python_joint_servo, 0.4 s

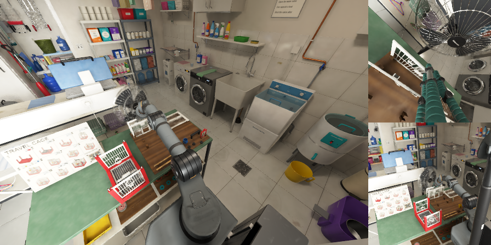R joints 20 -14 77 32 -2 35 -109, 922 -109 155, 67 -1 -74, 74 0 67, 20. Torso joints 846. Base. Camera 5 117 847, 59 -47 -66, -62 -78 0
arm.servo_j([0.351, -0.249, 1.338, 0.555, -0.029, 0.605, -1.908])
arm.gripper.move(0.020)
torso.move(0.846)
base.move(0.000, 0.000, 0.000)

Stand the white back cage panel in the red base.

arm.servo_j([0.354, -0.256, 1.236, 0.584, -0.055, 0.668, -1.910])
arm.gripper.move(0.001)
